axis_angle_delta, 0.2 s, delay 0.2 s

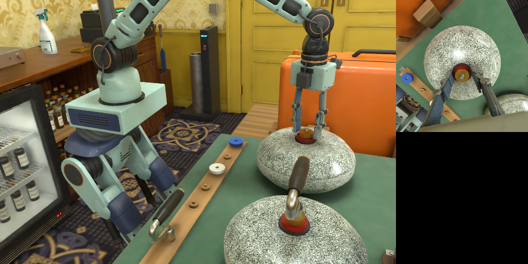R 610 48 914, -1 0 -100, 92 -38 -1, 51. Base. Camera 697 -828 1325, -39 81 -44, 91 41 -6

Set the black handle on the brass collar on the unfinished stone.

position: -0.9 -1.5 2.7; rotation: -0.02 0.05 1.00 2.0
